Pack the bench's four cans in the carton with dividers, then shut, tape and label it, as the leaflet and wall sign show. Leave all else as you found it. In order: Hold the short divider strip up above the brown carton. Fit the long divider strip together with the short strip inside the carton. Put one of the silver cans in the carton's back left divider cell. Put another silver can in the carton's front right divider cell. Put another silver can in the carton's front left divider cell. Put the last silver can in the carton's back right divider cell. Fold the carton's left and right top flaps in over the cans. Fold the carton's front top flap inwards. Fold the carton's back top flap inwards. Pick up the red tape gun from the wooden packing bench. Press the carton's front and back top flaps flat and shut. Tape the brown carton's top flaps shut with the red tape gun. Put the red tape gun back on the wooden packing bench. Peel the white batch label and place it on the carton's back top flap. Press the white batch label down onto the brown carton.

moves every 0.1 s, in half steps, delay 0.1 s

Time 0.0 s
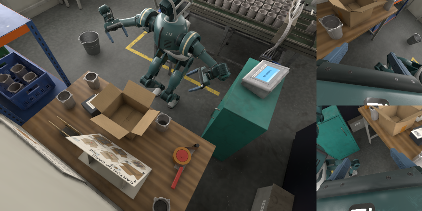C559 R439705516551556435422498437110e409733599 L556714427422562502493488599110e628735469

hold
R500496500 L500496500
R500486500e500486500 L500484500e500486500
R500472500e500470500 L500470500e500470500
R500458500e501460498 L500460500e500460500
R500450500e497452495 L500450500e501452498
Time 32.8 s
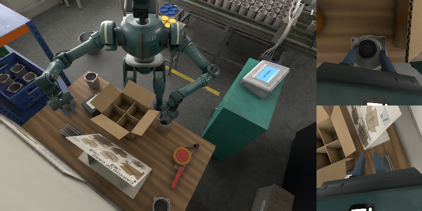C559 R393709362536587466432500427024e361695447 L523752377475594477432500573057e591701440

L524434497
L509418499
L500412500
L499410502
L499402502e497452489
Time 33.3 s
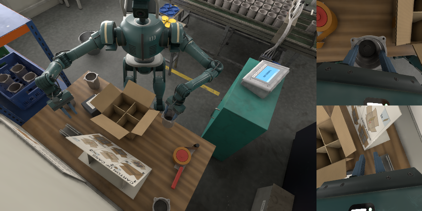C559 R393709362536587466432500427024e361695447 L528734377475594477432499573057e594693441

L500390500498500499500e490450484
L496384501e487450483
L484384505
L456400513500500500500
L426420521
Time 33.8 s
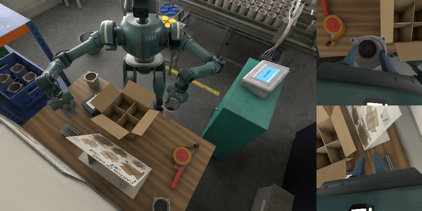C559 R393709362536587466432500427024e361695447 L526704377475594477432500573057e591680437

L404452526
L390478530
L385494532500502500500
L385502532
L387518531
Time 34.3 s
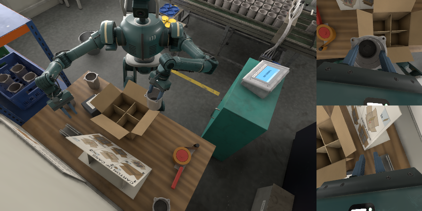C559 R393709362536587466432500427024e361695447 L500692384475594477432500574057e574672426

L399538528
L431570520
L463592509
L486586504
L497564501
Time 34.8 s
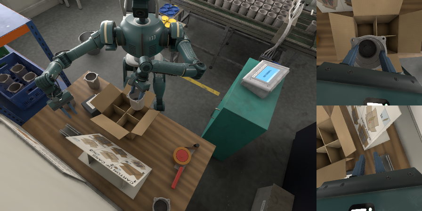C559 R393709362536587466432500427024e361695447 L477707390475594477432500574057e560676420

L502534501
hold
hold
hold
hold
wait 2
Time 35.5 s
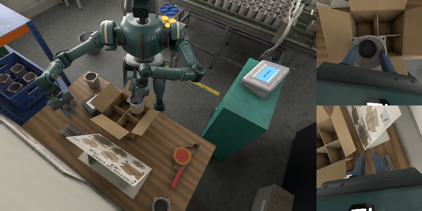C559 R393709362536587466432500427024e361695447 L476716390475594477433500574057e561681420

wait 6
L500520500
L501542498501500503500
L501560498
L500570500
L500578500
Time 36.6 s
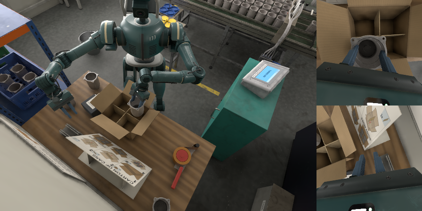C559 R393709362536587466432500427024e361695447 L476727389474594478433499574057e562686420

L500580500
L500574500
L500564500
L500550500
L499536502
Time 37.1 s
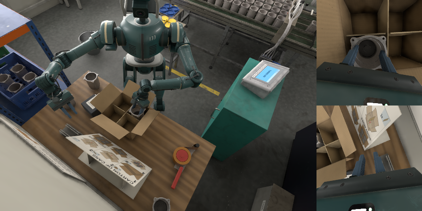C559 R393709362536587466432500427024e361695447 L476747389474594478433499574057e562697422

L499518502
L500502500500500500490
L500494500500500500490
L500494500500500500490
L500498500500500500485
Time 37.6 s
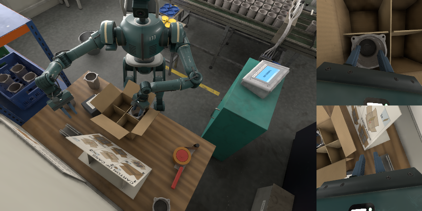C559 R393709362536587466432500427024e361695447 L476750389474594478433499574047e562699423

hold
hold
hold
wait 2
L506478506
L513454511
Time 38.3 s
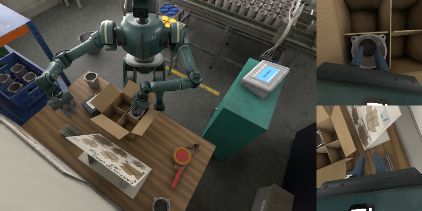C559 R393709362536587466432500427024e361695447 L477750390474594478433499574032e562699423

L515438511
L513430511e514456496
L508418507e506448494
L503412503e500452494
L500424500e491466495
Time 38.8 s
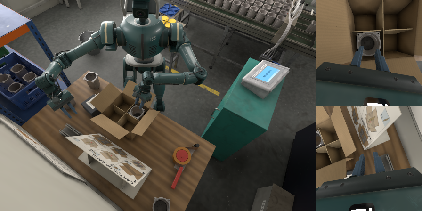C559 R393709362536587466432500427024e361695447 L479730392474594477433499574032e566689422

L500448500e493474496
L500474500e496484499
hold
hold
hold
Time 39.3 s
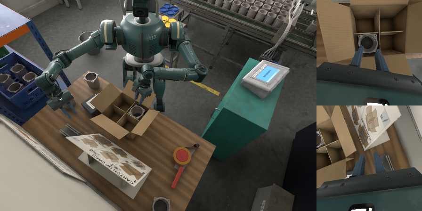C559 R393709362536587466432500427024e361694447 L479720392474594478433499574032e565683421

B500501499
B500503494
B501506486
B503511475
B504516465
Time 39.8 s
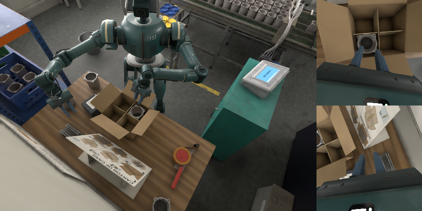C559 R391709365535587465430500429024e361694450 L478720392473594479435499576032e564683419

B505520455
B506523447
B507526440
B508529433
B509531428
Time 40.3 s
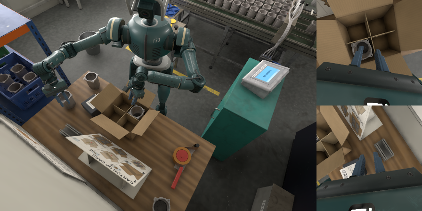C559 R378709382528587459417500444024e365694469 L468720391470594484451499587032e559683403

B510533425
B510534423
B510534422
B510533423
B510532425
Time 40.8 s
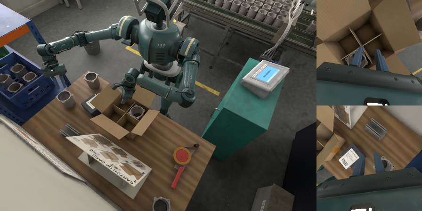C559 R363709414513587452404500474024e381694503 L452720394466594495481499598032e540683374

B509531428
B508529433
B507527440
B506523447
B505519455
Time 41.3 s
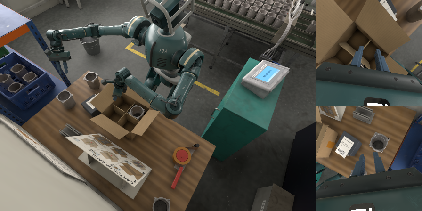C559 R360709440501587450400500498024e399694523 L441720399466594503506499600032e522683359

B504516464
B503512474
B502507484
hold
hold
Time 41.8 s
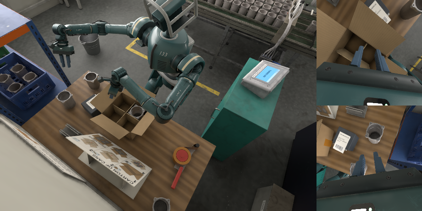C559 R360709450497587450400500507024e406694529 L438720402466594506515499599032e514683354

hold
hold
R493522477504510499504 L514498475501502503500
R484546453507524498500 L530498447501506504500
R478566430509534497500 L544496422502508507500
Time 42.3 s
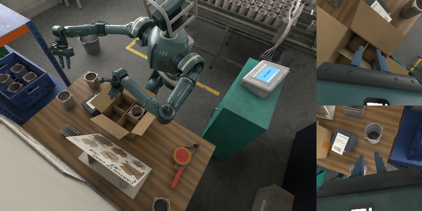C559 R358714445493588453401501515028e405696524 L441720397465593507517499599032e520684351

R472576422514540496500 L552496410502508507500
R472580417514542496500 L556496403502510507500
R474580418513540498500 L555494400502510507500
R480566433511534497500 L555494400502510507500
R484546453507526498500 L556494403502510507500
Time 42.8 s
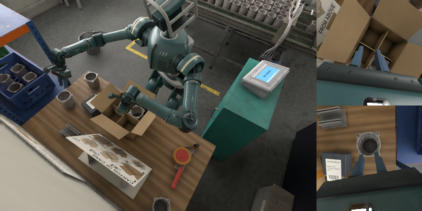C559 R352734425484593468412501547028e404699505 L455718373459591512525498597032e543686344

R491524476504514501500 L556496403502510507500
L555494400502510507500
L557494401502510507500
L557496401504510508500
L555496400501510509500
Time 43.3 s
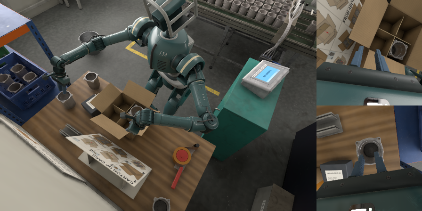C559 R350738421481594472416499555028e405700496 L472717345454587518534498594032e567687345

L554494402501510509500
L554494402502510507500e525490506
L553496406502510507500
L543496424500508506500
L530496447501504504500
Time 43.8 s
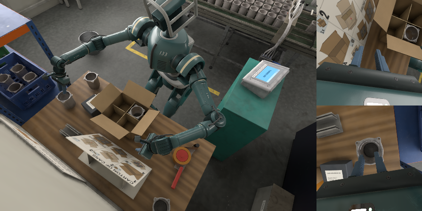C559 R350738421481594472416499555028e405700496 L487715319449583524542500591032e576686347

L515498473
hold
L500500500
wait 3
R498516499
R497534501
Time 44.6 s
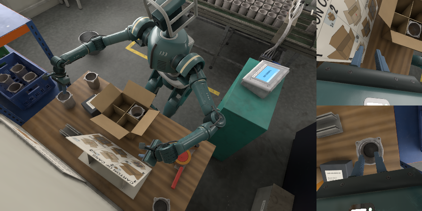C559 R350738421481594471416499555028e405700496 L491715314448582525543500590032e576686346

R495544496
R493544489
R493540489
R494530492500500500539
R497518495
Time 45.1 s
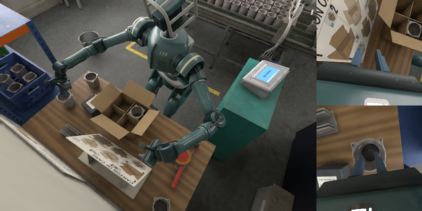C559 R349749419481594472416500555028e406703493 L491715314448582525543500590032e576686346

R499508497
hold
R501500498
hold
hold
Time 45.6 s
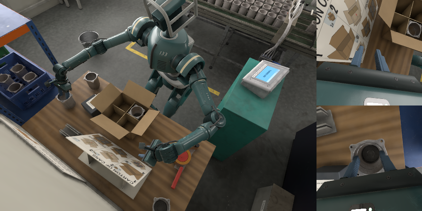C559 R348751419481594472416499555055e407704491 L491715314448582525543500590032e576686346

R500500500
hold
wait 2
R500470500
R500438500
R501410498
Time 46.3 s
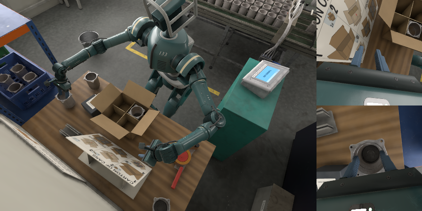C559 R348747419481594472416499555056e407703492 L490715314448582525543500590032e576686346

R501398498
R498384499
R500376500
R516376495
R536386486
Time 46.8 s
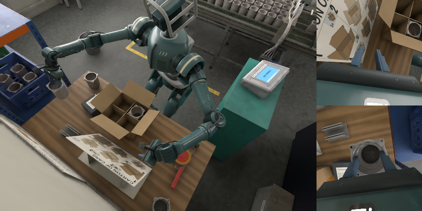C559 R349717418481594472416500555057e404690490 L490715314448582525543500590032e576686346

R567410475e501478490
R594438467500498500500
R610470464
R617490462498498499500
R620500461
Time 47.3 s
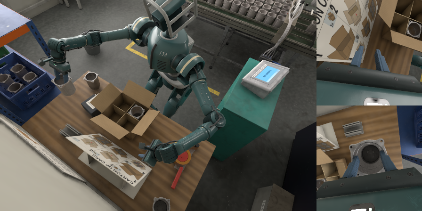C559 R372699411481594472416499554057e404684488 L491715314448582525543500590032e576686346

R622500459500498500500e505500485
R622500459e504478482
R620500461500498500500e505468478
R622500461e509470465
R622500459499498497500e514472456
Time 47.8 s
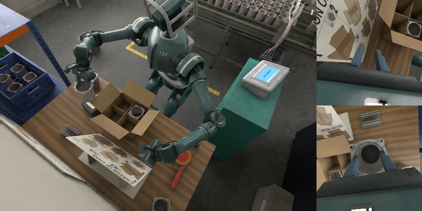C559 R405700400481594471415499553057e405682483 L490715314448582525543500590032e576686346

R622502459e521472448 Le504492501
R616510459500498500500e528484440
R598536458e529508442 L500500500500502500500
R573556456501498498500
R534564465
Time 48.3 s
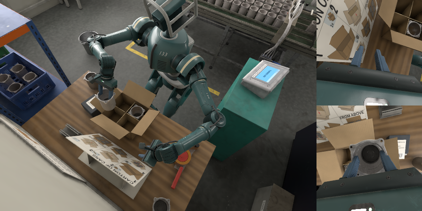C559 R435705389481594471414499552057e412678468 L491715314448582525544500590032e576685346

R503556478500498500500
R493532489
hold
L502500501
R499498502
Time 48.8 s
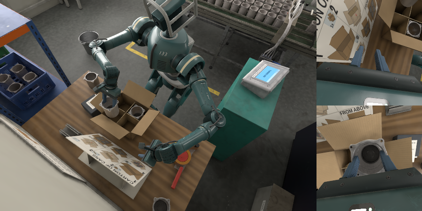C559 R436715384482594471414499551057e414683464 L490715314448582525544500590032e575685346

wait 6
L500500500
hold
hold
hold
R504518506498502499500
R506540508
R504560508
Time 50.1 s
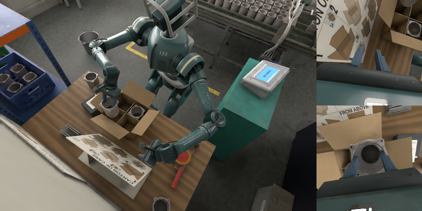C559 R437717385482594471414499551057e414684465 L491715314448582525544500590032e575685346

R501572503
R501580503
R502578501
R502572501
R502564501
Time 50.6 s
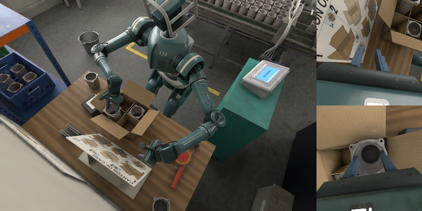C559 R437737386482594471414500552057e414695468 L490715314448582525544500590032e575685346

R501552503
R499536502
R500518500
R500504500498500499490
R502496501498500499490
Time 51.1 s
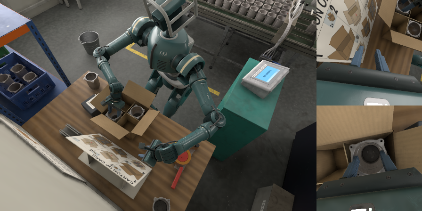C559 R437750386482594471414499552057e415701469 L490715314448582525544500590032e575685346

R500494500500500500490
R500496500500500500485
hold
hold
hold
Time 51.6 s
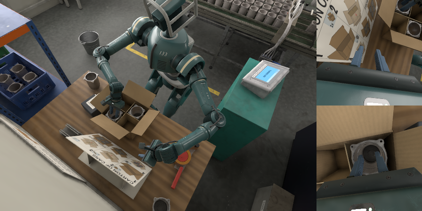C559 R437749386482594470414500552032e415701469 L491715314448582525544500590032e575685346

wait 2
R505472510 L509510478501482498496
R508442521 L521522454501464498500
R500420532 L529528442501456498500
R491412541 L530530438501452498500
R478408556499498502500 L531530436501450496500
